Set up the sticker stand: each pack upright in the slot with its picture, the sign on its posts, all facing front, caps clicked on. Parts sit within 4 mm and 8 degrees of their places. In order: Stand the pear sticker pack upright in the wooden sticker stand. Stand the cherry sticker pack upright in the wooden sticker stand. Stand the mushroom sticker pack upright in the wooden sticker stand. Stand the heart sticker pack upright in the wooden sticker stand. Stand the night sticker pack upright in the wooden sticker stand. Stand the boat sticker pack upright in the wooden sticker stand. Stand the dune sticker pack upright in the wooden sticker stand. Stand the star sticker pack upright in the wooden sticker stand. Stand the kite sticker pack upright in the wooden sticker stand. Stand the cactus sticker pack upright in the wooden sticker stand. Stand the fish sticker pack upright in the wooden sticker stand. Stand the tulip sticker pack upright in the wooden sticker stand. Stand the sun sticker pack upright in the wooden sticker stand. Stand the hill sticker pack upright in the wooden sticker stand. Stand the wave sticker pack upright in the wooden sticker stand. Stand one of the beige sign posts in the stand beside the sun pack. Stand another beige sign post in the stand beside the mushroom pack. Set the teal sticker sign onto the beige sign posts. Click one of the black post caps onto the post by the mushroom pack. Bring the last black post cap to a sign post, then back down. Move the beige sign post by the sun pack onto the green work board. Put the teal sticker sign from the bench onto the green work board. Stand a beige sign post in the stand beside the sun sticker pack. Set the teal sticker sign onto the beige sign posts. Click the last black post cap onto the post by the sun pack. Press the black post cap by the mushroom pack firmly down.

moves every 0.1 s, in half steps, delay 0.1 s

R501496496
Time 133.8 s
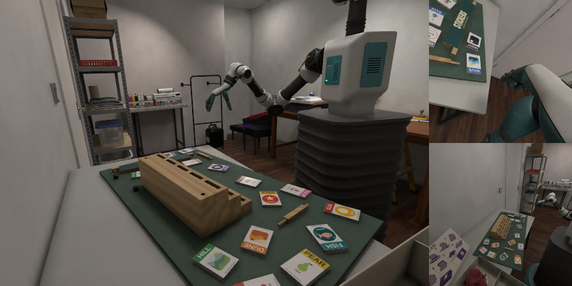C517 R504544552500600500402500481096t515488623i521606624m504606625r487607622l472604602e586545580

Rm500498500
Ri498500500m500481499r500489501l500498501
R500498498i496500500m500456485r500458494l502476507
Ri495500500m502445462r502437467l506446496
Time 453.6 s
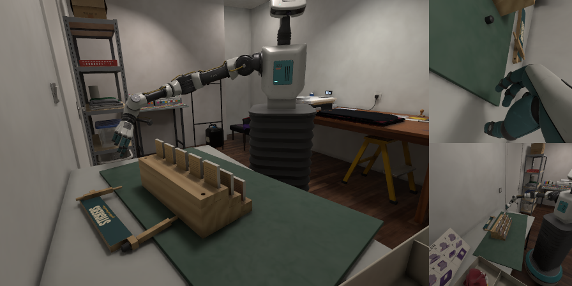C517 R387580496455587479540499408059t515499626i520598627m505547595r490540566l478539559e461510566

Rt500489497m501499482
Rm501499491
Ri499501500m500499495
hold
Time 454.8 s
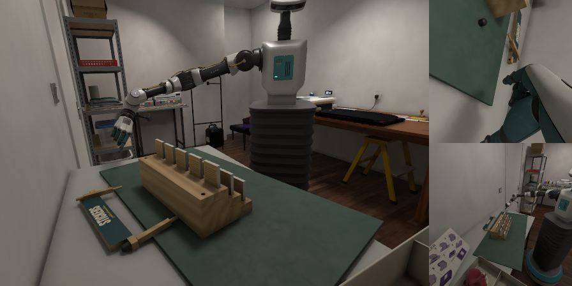C517 R387575496455587479540499408071t515488623i515604624m506543575r490540566l478539559e462506566

hold
hold
B503501501
B510503503
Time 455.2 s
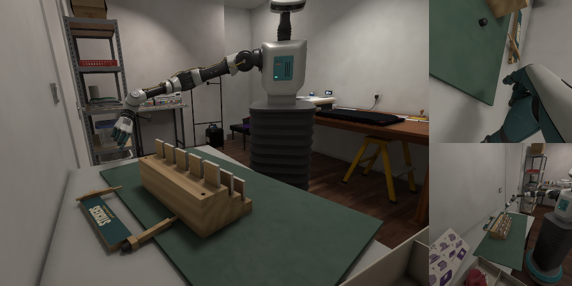C517 R387575495455587479540499408071t515488623i515604624m506543575r490540566l478539559e462506565

B519506506
B529508509
B537511511
R504498493500500500500 B543513513
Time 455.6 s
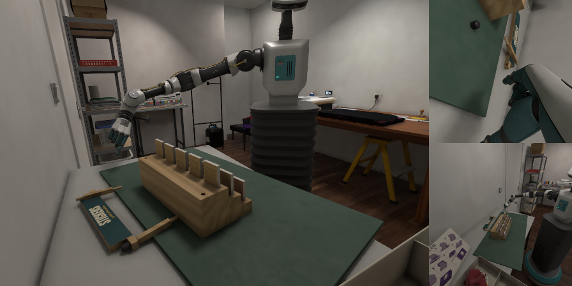C517 R388575480455587478542499409071t515488623i515604624m506543575r490540566l478539559e461506551

B547515515
B550515516
R503494503 B549515516
B548515515
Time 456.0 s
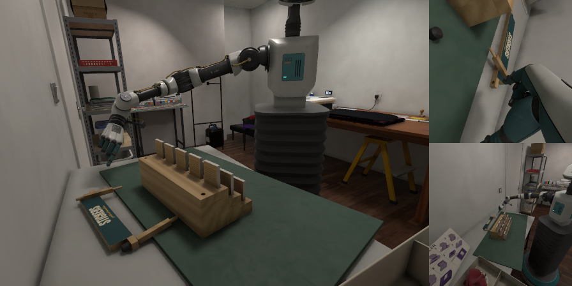C517 R392575450456587476546498411071t515488623i515604624m506543575r490540566l478539559e462506525

B545514514
B541512513
B534510511
B527508509
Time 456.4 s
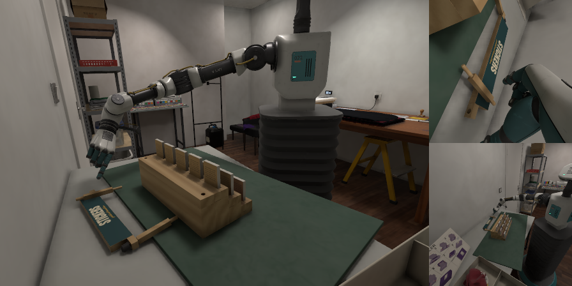C517 R396575425457587474550499413071t515488623i515604624m506543575r490540566l478539559e463506503

B518505506
B508502503
hold
hold
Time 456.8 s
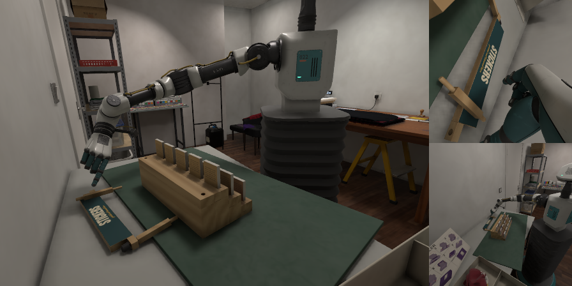C517 R397575418458587474551499414071t515488623i515604624m506543575r490540566l478539559e464506496

hold
hold
hold
hold
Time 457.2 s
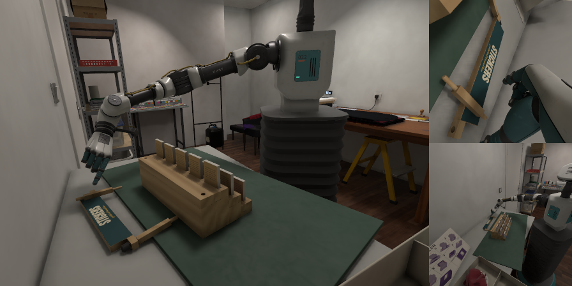C517 R398575418458587473551498414071t515488623i515604624m506543575r490540566l478539559e464506497

hold
hold
hold
R506496501
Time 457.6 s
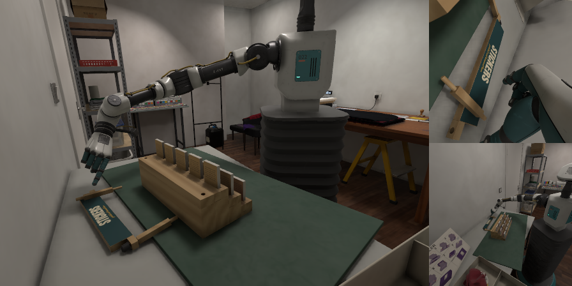C517 R397575418458587474551498414071t515488623i515604624m506543575r490540566l478539559e464506497

hold
hold
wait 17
Rt500516502i500489501
R506498501t500518502i500488501
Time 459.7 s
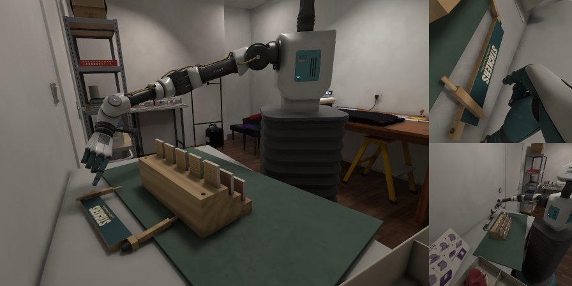C517 R398575418458587474551498414067t515491623i515602625m506543575r490540566l478539559e464506497

R506502501t500515501i500487500
R506506501t500511500i500489500
R506510501t500512500i500488500
R506512501t500513500i500488500
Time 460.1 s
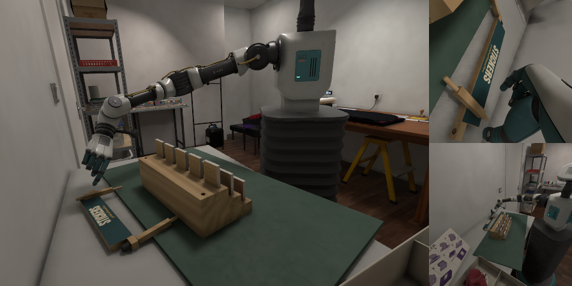C517 R398578418458587474551498414035t515513625i515582626m506543575r490540566l478539559e464508496

R506514501t500511500i500488500
R506514501t500509500i500489500
R506514501t500507500i500495500
R508514502t500503500i500495500
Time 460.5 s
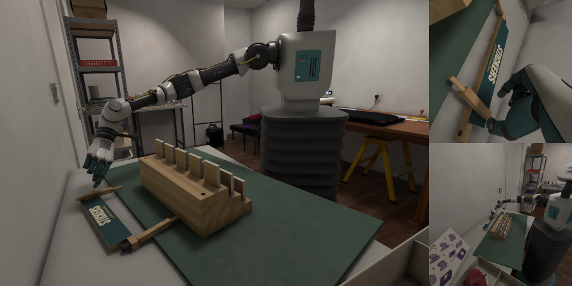C517 R398581418458587473551498414020t515523625i515571626m506543575r490540566l478539559e465511495

R506514501500498500500t500502499i500496499l501500500
R506514501t501511497i501486497m500500498r500500498l501500499
R506516501t500505499i500496499m500500499r500501500l501500500
R506514501t501510498i501492498m500500497r500501498l500500498
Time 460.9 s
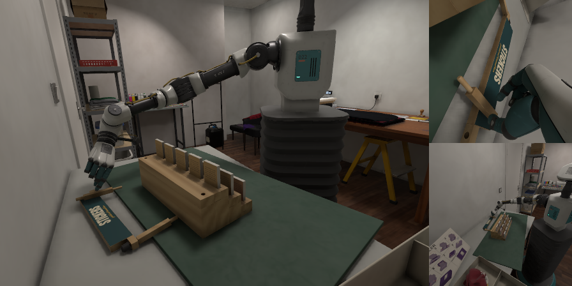C517 R398584419458587473551498414007t516531623i516562624m506543573r490540565l479539559e466515493

R508514502t500494502i499507502m500500501r500500501l500500501
R508514502
R506510501
R506508501
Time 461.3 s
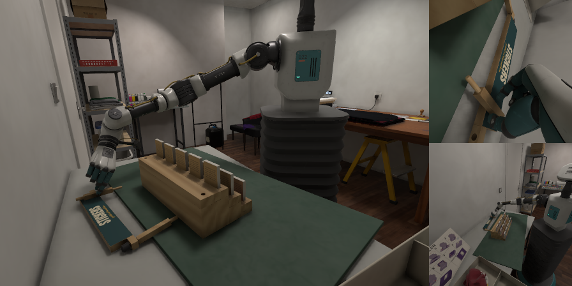C517 R399588419458587473551498414015t515526625i515568626m506543574r490540566l479539560e468517492

R504504501
hold
hold
hold
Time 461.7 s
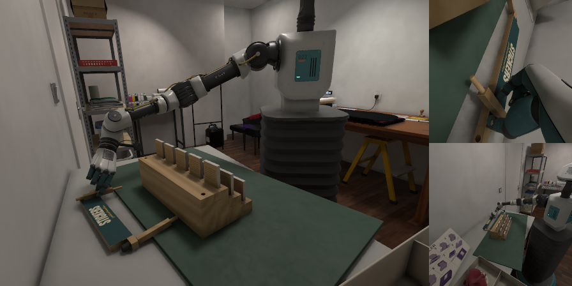C517 R399589419458587473551498414016t515525625i515568626m506543574r490540566l479539560e468518491

Rt500507500i500494500
R506496501500500498500
Rt500507500i500494500
R506496501501500496500t499506500i500493500
Rt500506500i501494500
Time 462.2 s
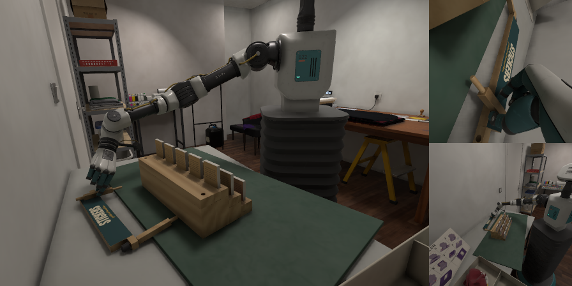C517 R399589419459587473551498414005t515533625i515561626m506543574r490540566l479539560e468518490

R504494501502500499500t500504499i501497499
R504494501502500499500t501508497i501492497m500500499l500500499
Rt501514495i502486495m500500497r500500497l500500497
R504488501500500498500t502518493i503481493
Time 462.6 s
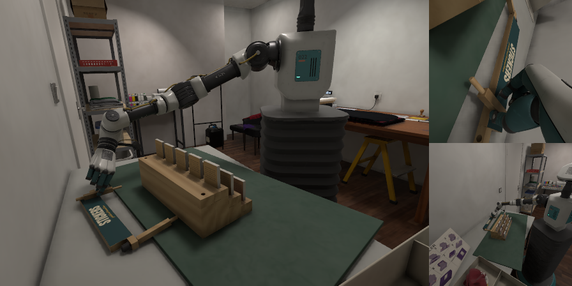C517 R399589419461588474551498414002t515534625i516560626m506543573r490540565l479539559e468519488

R506480501i503482493m500500497r500500497l501500497
R511464497502496500500m500500497r500500497l501501498
R521452489502492500500m500500497l501501498
R537440476504482501500m500500497r500500497l500500498
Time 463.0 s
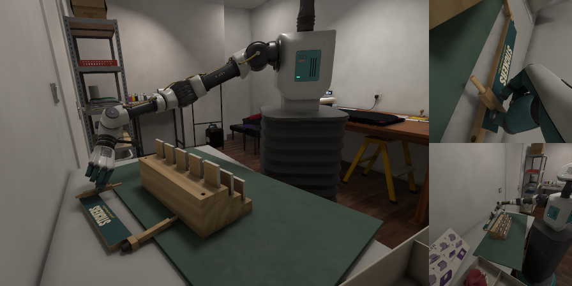C517 R400583417462589474554499416002t515535624i516559625m506544569r490540561l479540555e467516491

R557432463506472500500m500500497r500500497l500500498
R582426455509460498500
R601424452511452497500m500500497r500501498l500501498
R617424456514448495500
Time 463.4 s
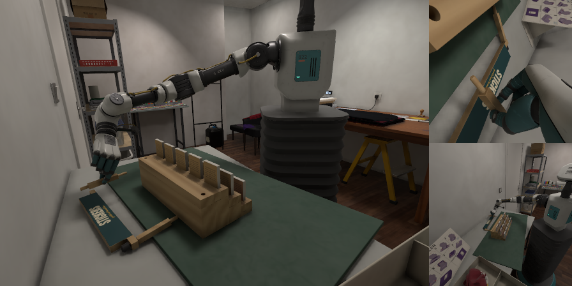C517 R413572410469590471572502430002t515535624i516559625m506544566r490540558l479540553e465509493

R626428460514448493500m500500497r499501498l500501498
R627428464510450494500
R628430467505450497500
R628432467499450504500m500501499r500502499
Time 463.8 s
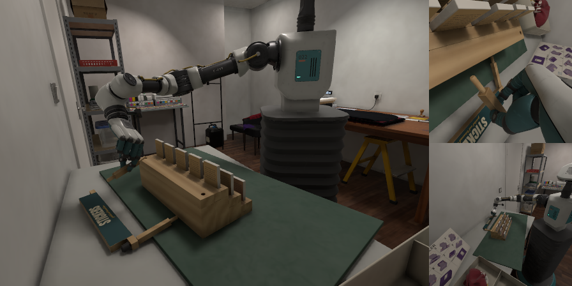C517 R441557401482593468593505462002t515535624i516559625m506544563r490541556l478541551e464506493

R631434464494450507500
R631438464489452510500
R636446463485456509500
R636458469483460508500
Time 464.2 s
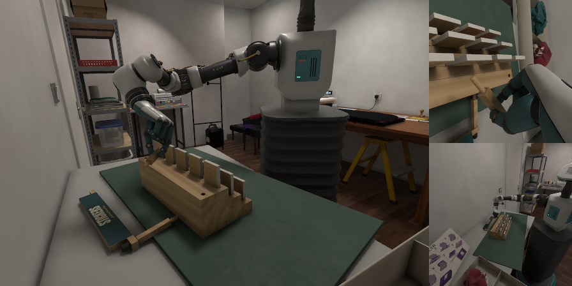C517 R463548395487590459599509489002t515535624i516559625m506545563r490543556l478541551e464507491

R641468472483462504500
R644480479484464500500
R645494482485468496500
R640514484487472493500
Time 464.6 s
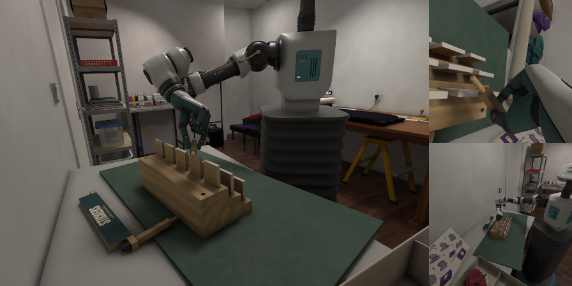C517 R490544390497585447599511511002t515535624i516559625m506545563r490543556l478541551e468518486

R636532483488476489500
R627556481493480488500
R613574479497484489500
R602592479500488492500
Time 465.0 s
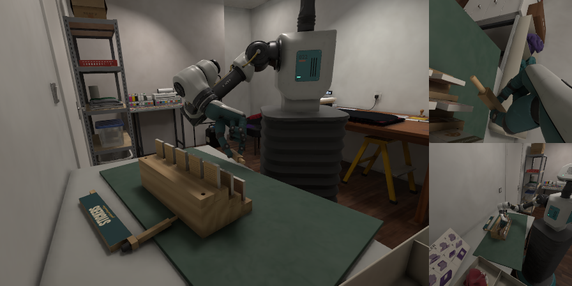C517 R515553387511581443597505525002t515535624i516559625m506545563r490543556l478541551e485542478

R596600481501492494500
R593606491504494499500
R591604499506496500500
R583592507508496502500
